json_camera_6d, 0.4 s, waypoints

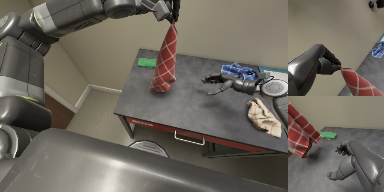R 322 -50 554, -78 34 52, -2 -85 52, 72, tips 15 3 124, 21 90 125, 4 91 125, -13 91 122, -27 93 108. L 103 -268 372, 45 8 89, -60 76 23, 0, tips 12 -39 125, 22 -47 125, 4 -49 125, -13 -47 122, -27 -49 110. Base. Head 14 58. Camera 1412, 0 -52 -85
{"right": {"position": [0.322, -0.050, 0.554], "rotation": [-0.621, -0.398, -0.675, -0.024, -0.852, 0.524], "gripper": 0.072, "thumb": [0.015, 0.003, 0.124], "index": [0.021, 0.090, 0.125], "middle": [0.004, 0.091, 0.125], "ring": [-0.013, 0.091, 0.122], "little": [-0.027, 0.093, 0.108]}, "left": {"position": [0.103, -0.268, 0.372], "rotation": [0.662, 0.639, -0.392, -0.602, 0.765, 0.231], "gripper": 0.000, "thumb": [0.012, -0.039, 0.125], "index": [0.022, -0.047, 0.125], "middle": [0.004, -0.049, 0.125], "ring": [-0.013, -0.047, 0.122], "little": [-0.027, -0.049, 0.110]}, "base": [0.000, 0.000, 0.000], "head": [0.238, 1.009]}

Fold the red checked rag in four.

{"right": {"position": [0.323, -0.050, 0.554], "rotation": [-0.621, -0.398, -0.675, -0.024, -0.852, 0.524], "gripper": 0.072, "thumb": [0.015, 0.003, 0.124], "index": [0.021, 0.091, 0.125], "middle": [0.004, 0.091, 0.125], "ring": [-0.013, 0.091, 0.122], "little": [-0.027, 0.093, 0.108]}, "left": {"position": [0.100, -0.267, 0.370], "rotation": [0.592, 0.690, -0.416, -0.653, 0.713, 0.254], "gripper": 0.000, "thumb": [0.017, -0.064, 0.116], "index": [0.020, -0.036, 0.120], "middle": [0.005, -0.044, 0.122], "ring": [-0.013, -0.047, 0.122], "little": [-0.027, -0.049, 0.110]}, "base": [0.000, 0.000, 0.000], "head": [0.238, 1.009]}
